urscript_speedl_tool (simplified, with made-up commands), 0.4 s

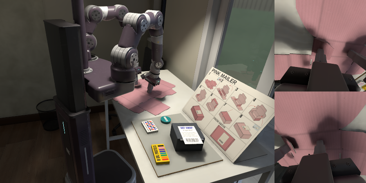R 108 594 1162, -15 98 14, 68 20 -71, 0. L 12 584 1259, 14 98 -14, 69 -20 -70, 0. Base. Camera 1433, 2 46 89, 100 -4 0

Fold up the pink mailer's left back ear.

right: speedl(in_tool([0.000, -0.001, 0.001, 0.00, 0.00, 0.00]), a=5)
right: rq_move(255)
left: speedl(in_tool([-0.001, -0.106, -0.113, 0.32, -0.01, 0.00]), a=5)
left: rq_move(255)
set_base([0.000, 0.000, 0.000])
